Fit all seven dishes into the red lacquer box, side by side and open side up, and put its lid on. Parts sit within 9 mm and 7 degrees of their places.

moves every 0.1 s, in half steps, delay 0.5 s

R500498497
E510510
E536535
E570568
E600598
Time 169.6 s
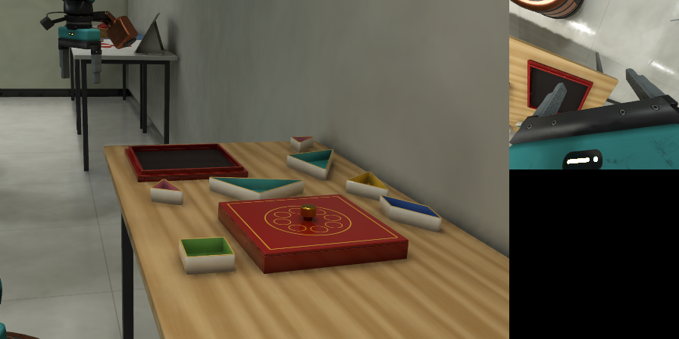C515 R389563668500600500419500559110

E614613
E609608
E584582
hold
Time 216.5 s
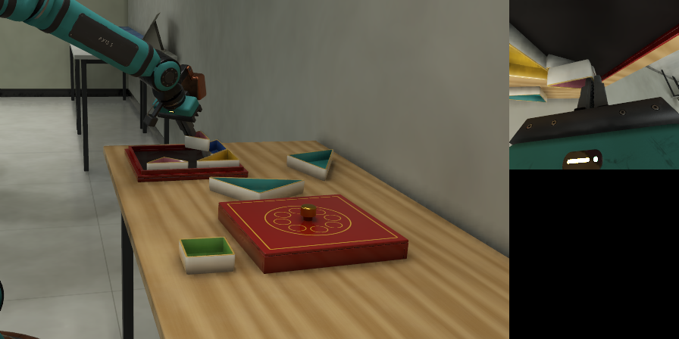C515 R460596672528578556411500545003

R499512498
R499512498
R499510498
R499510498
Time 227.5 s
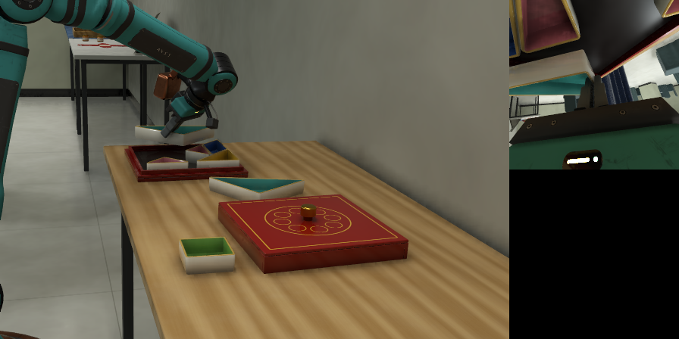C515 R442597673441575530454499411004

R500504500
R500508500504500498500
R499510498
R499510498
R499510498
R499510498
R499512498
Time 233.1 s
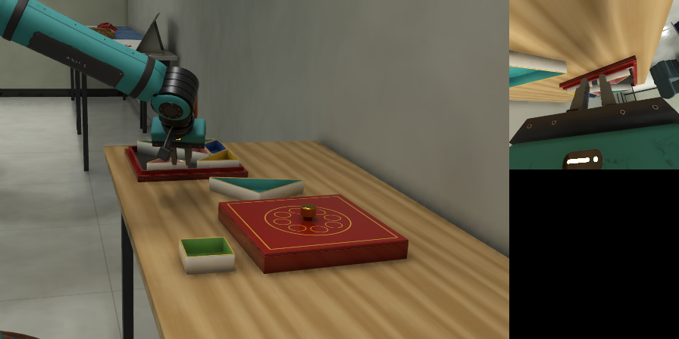C515 R461597607499576565400500498020

R541500326497574502500
R542498326496574501500
R540500327496574501500
R538504330497574500500
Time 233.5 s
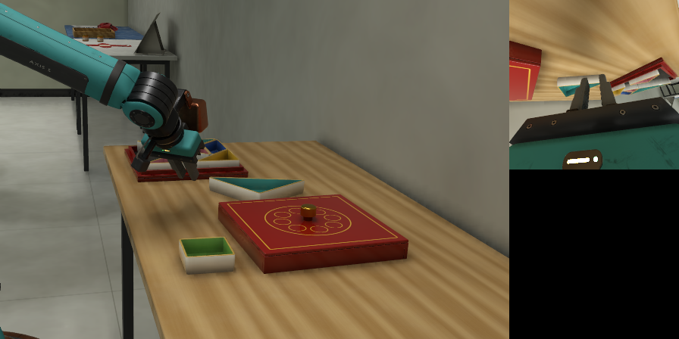C515 R469597577528577558410500544020

R533510347497566500500
R527514369497556501500
R520514407497538501500
R512510442498524499500
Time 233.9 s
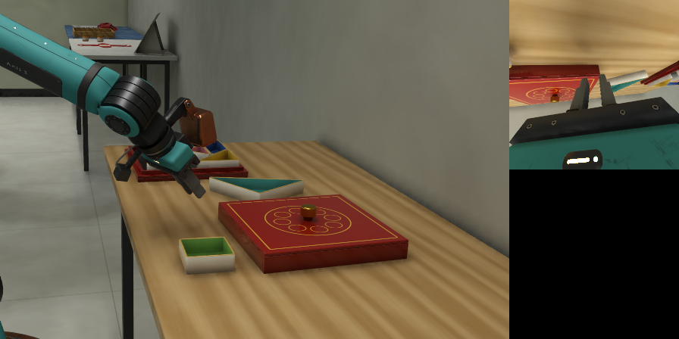C515 R476597548548577541436499577020

R505504472
hold
R499498496498502499500
hold
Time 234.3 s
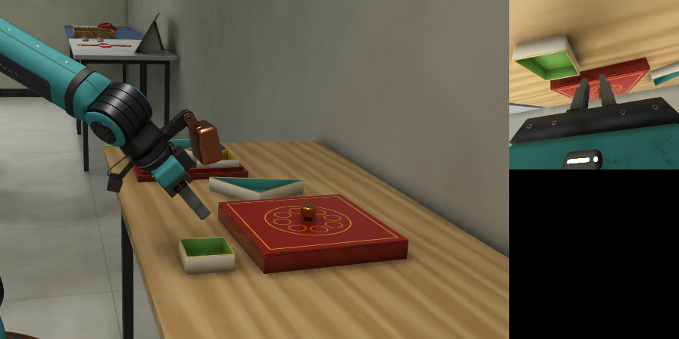C515 R481599524559578521467499594020

hold
hold
R499510498500498500500
R499520496
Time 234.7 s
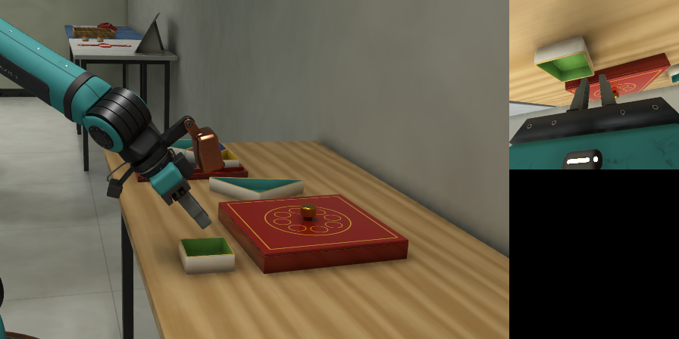C515 R482600519561578517474500597020

R499532496
R499536498500498500500
R499534498
R499526498
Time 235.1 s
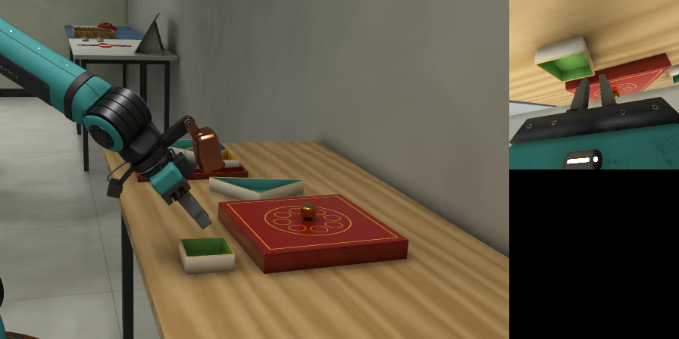C515 R483600519561578516474500597020

hold
R498506499
hold
hold
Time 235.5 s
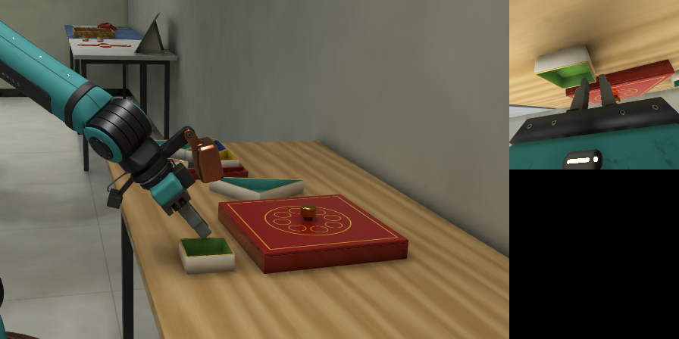C515 R483605519560578517473500596020

hold
R498498499500500500480
hold
hold
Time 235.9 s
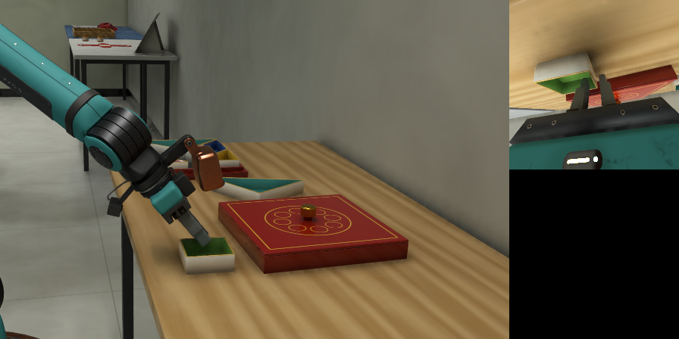C515 R483608519560578517473500596020

hold
hold
hold
R499490498
R498482499
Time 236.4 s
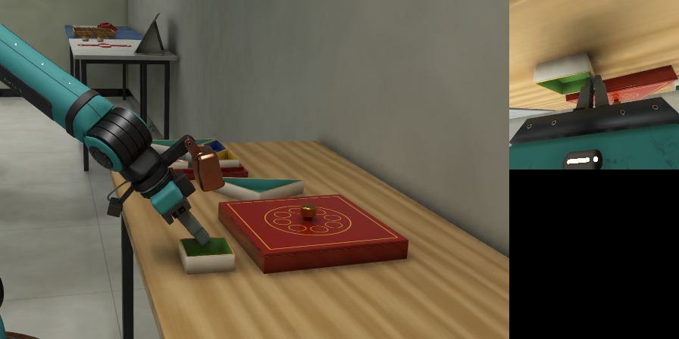C515 R483608519560578517473500596004

R497458503
R496436513500498500500
R489420539500494500500
R483420568500488500500
R476440605500482500500
R469462633501476498500
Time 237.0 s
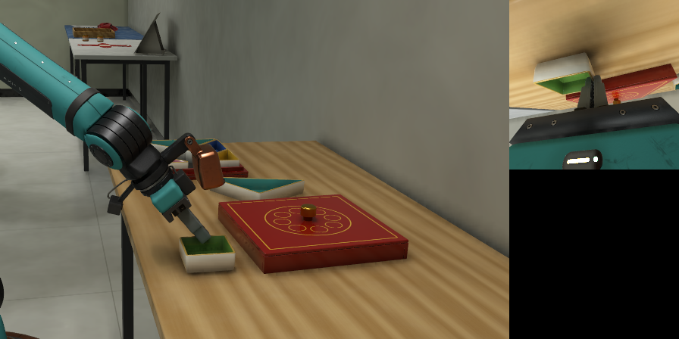C515 R483607519560578517473500596003

R466482651501474498500
R464492659501472498500
R463496662502470501500
R462498663502470501500
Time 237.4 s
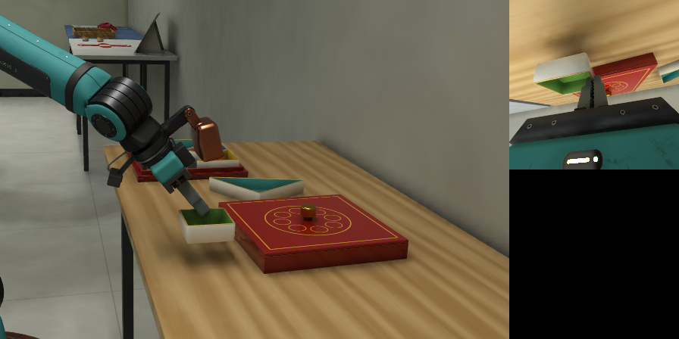C515 R481595526559578519469500595003

R462500662502470501500
R463498663503470499500
R463498663503470499500
R462498663503470499500
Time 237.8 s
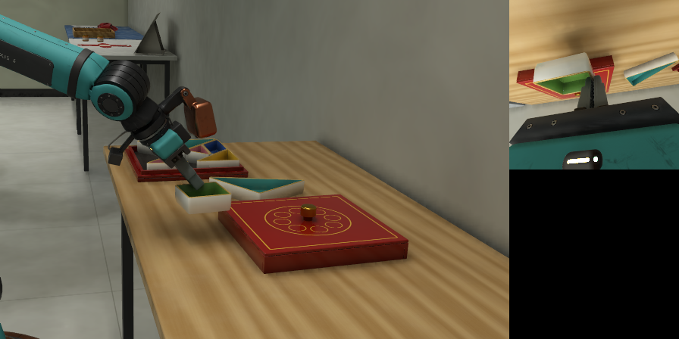C515 R476592550557578526456501590003

R460498665502472501500
R462498665502472501500
R460500664502470501500
R461500664503470500500
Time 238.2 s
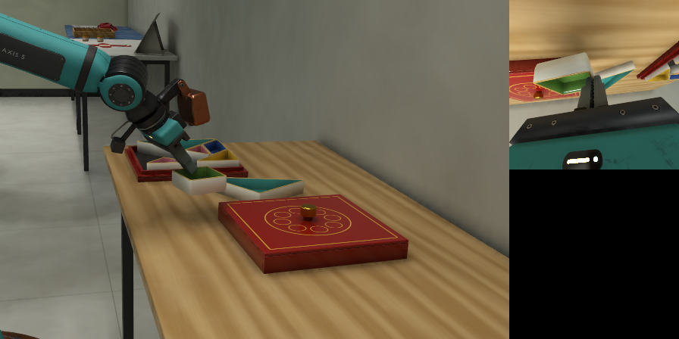C515 R471592574552578534444501583003

R462498664503470500500
R462498664503472500500
R462498661502472499500
R461500656502472499500
